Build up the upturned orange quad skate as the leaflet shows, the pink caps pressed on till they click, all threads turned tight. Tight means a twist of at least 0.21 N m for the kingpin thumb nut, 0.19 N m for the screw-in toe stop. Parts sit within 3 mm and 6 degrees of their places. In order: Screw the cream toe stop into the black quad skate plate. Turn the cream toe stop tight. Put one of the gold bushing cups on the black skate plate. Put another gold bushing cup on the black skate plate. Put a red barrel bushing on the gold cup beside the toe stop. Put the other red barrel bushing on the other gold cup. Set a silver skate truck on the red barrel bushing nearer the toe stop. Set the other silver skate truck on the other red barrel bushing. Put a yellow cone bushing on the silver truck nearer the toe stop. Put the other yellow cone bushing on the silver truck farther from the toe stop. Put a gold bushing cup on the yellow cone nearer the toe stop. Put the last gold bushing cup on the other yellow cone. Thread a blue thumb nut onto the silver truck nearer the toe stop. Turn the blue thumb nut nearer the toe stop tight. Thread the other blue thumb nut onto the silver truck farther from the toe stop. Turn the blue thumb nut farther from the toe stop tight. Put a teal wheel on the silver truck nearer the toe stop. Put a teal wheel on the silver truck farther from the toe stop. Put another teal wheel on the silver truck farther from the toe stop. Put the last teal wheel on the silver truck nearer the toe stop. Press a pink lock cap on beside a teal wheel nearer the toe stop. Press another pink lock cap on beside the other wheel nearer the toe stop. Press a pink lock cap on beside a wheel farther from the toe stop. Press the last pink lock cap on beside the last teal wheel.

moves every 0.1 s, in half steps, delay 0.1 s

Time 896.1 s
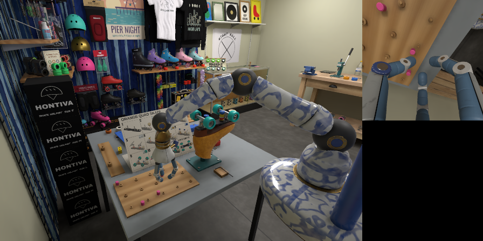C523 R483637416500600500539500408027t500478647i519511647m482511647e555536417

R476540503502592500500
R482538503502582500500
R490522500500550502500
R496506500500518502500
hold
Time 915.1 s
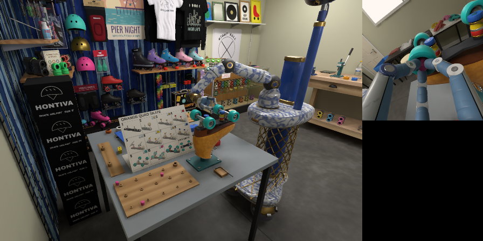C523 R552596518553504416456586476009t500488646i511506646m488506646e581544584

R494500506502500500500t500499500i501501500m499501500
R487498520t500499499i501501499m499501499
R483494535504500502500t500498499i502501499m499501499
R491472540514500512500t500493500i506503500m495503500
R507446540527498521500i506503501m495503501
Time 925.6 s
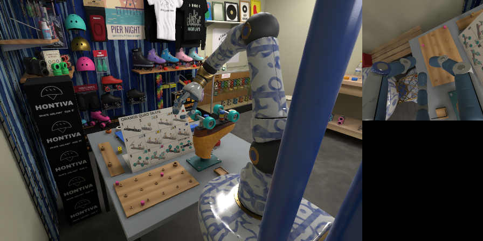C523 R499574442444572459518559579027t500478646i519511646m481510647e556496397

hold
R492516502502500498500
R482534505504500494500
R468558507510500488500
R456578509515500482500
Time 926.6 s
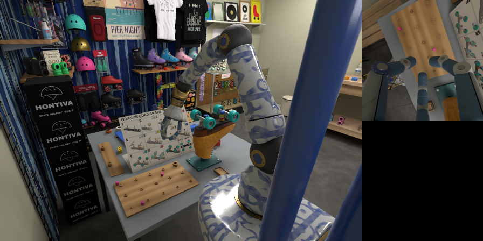C523 R484608446473594479532530590027t500478646i519511646m481511647e541503404

R466624501529500467500
R478620501523500475500
R486612500519500481500
R494590500514500488500
R498564498508500492500
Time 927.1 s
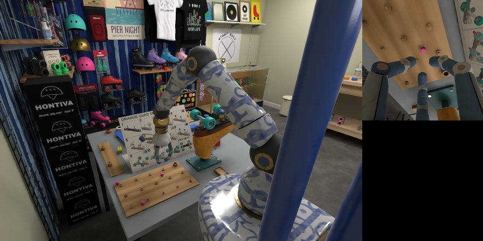C523 R478640448498600498536503593027t500478646i519511646m481511647e517517406

R500534500
hold
R502500500
hold
R502504500
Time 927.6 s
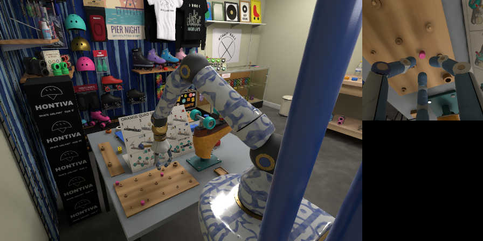C523 R478646448500600500536500593027t500478646i519511646m481511647e512523407

R502522500
R502542498
R500546500
R502540500
R502528500
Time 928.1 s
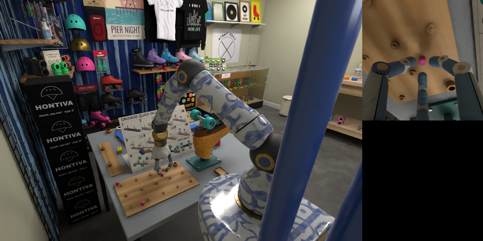C523 R478654448500600500536500593027t500478646i519511646m481511647e510527409

R500518500
R500510500
hold
hold
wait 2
R498498498t500503500i498499500m503499500
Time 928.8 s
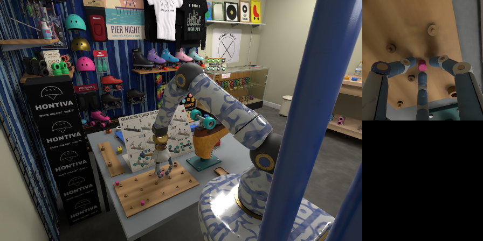C523 R478658448500600500536500593027t500478646i519511646m481511647e509530410

Rt500505500i496498500m505498500
Rm505497500
Rt500505500i496498500m505497500
Rt500505500i496498500m505497500
Rt500505500i496498500m505497500
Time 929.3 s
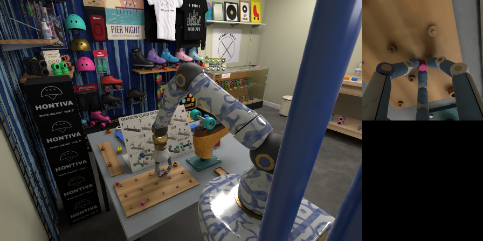C523 R478658447500600500536500593016t500484647i515509647m487508647e509530410

Rt500505500i496498500m505497500
Rt500502499i497498499m504498498
Rt500507496i491495495m510494494
Rt500512493i486491491m516491489
Rt500513493i484491490m517490489
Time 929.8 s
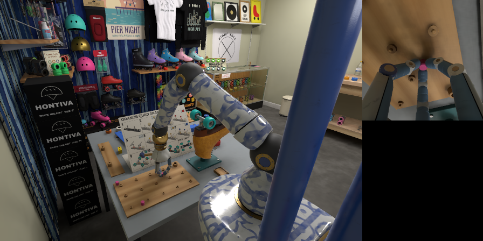C523 R478658447500600500536500593011t500487647i512507647m489506647e509530410

R500496500t500509496i489494494m511493493
R500482500
R500460500
R502430502
R506406504
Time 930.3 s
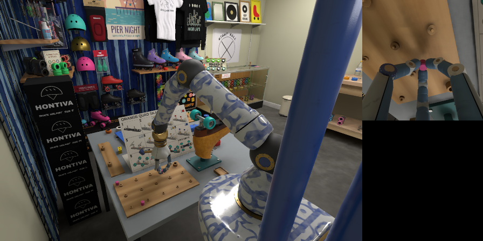C523 R478652447500600500536500593010t500487647i512507646m489506647e510527409

R514386506t500509495i489493493m512492493
R522376509t500511494i487493492m514492491
R532374515t500512493i485492491m515491490
R541374519i485491491m516490490
R551380522t500512494
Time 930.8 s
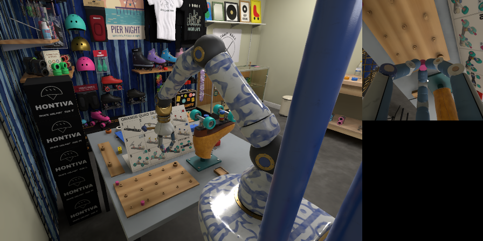C523 R484620450500600500536500593010t500488646i512507646m490506646e522509400

R561386526
R573392532500500500500
R581402535502500500500
R589412537504500502500
R597420539508500506500
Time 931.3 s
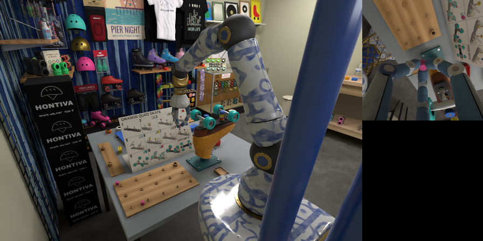C523 R503591457499600502536499593010t500487646i512507646m490506646e538497391

R607432541514500508500
R613442540516502509500
R615454540518502511500t500511494i486492492m514491491
R619464540520502513500t500510495i488493493m512492493
R623474538525504517500t500509496i490494494m511493494
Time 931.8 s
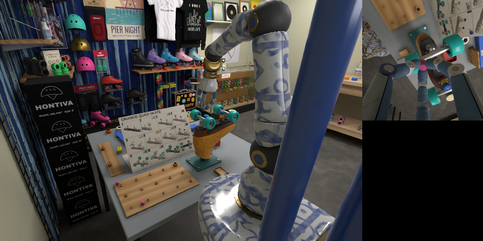C523 R533575467489598516537489592010t500487646i512507646m490506646e555491382

R623486536529504519500
R621498532531502521500
R615508528533502521500i489494494m512492493
R605516523533504523500m511493493
R593524517533504523500m512493493
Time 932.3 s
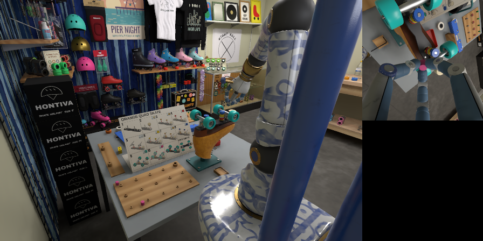C523 R565573475472586543544472585010t500487646i512507646m489506647e564489375

R580530511535502525500i490494494m511493493
R568536506537502527500
R558540500539502527500t500510495i488493493m512492492
R548546494539502529500t500509496i490494495m511493494
R534550491541502531500
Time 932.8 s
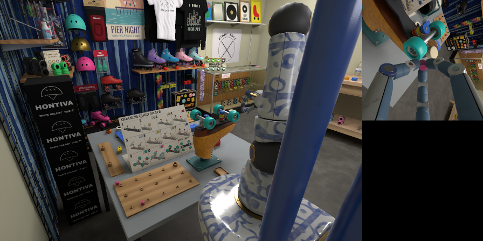C523 R584582476456559568554457572010t500487646i512507646m489506646e570492386

R518552487543504533500t500510495i488493493m512492493
R495552484545502533500t500512494i486492492m514491491
R478550485543502533500t500513493i485491490m516490490
R464540497537502529500i485491491
R458528509531500523500
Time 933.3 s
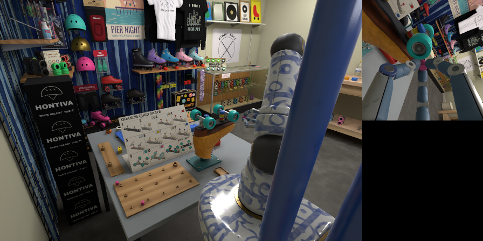C523 R584595473448514584570450552010t500487646i512507646m489506646e585508412

R470514509518498513500t500511494i487492492m514491491
R488504502t500512493i485491491m516490490
Rt500509496i490494495m511493494
hold
hold
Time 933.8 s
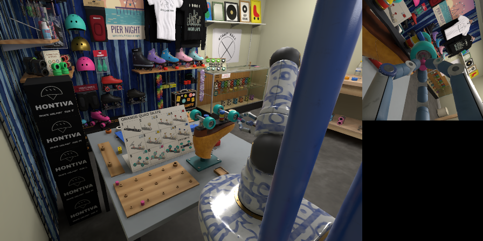C523 R579597475447500585573450546010t500487646i512507646m489506647e590518421

hold
R496496500502500502500
R492492500504502504500
R490494504
R492498508
R494502510
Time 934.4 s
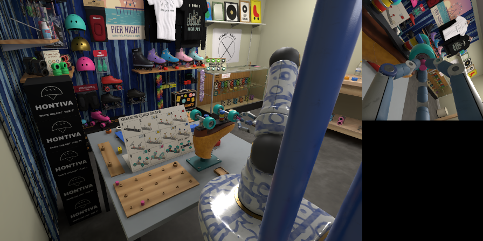C523 R578596475447498585574450545010t500487646i512507646m489506647e590518421

R496502510
R498502508
R498500506
R498500504
R498500504
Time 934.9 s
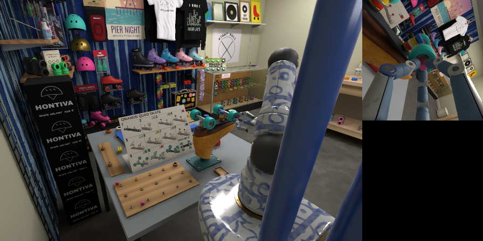C523 R577596478447498585574450545010t500487646i512507646m489506647e589519422

R498500502
hold
hold
hold
R496498504t500512494i486491491m515491491
R494498508t500513493i485490490m516491490
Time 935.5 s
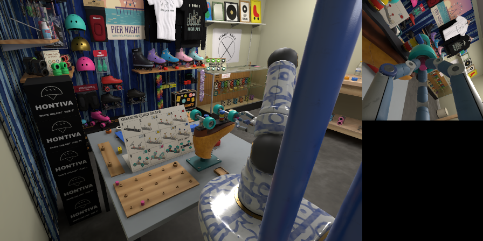C523 R577596478447498585574450545010t500487646i512507646m489506647e589519422

R492500510m517490490
R492500510
R492500510
R492500510t500515492i483489489m519489488
R492498510t500517491i481488487m521488486
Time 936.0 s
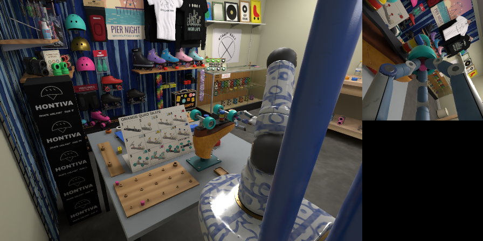C523 R576596480448498585574450545009t500488646i512507646m490506647e588519423

Rt500518489i479487485m523486483
Rm523486484
hold
Rt500518490i479487486
R496498504
R500498502
R502498498
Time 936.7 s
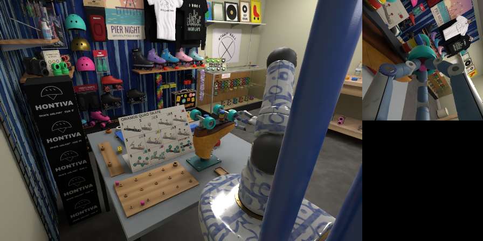C523 R576596481448498585574450545009t500488646i511506645m490506646e588519422

R504498496
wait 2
Rt500514493i484490490m518490489
Rt500505498i494497497m506496497
Rt500499500i501500500m499500500
R504500496i501501500m499501500
R513498484500500498500t500499499i501501499m499501499
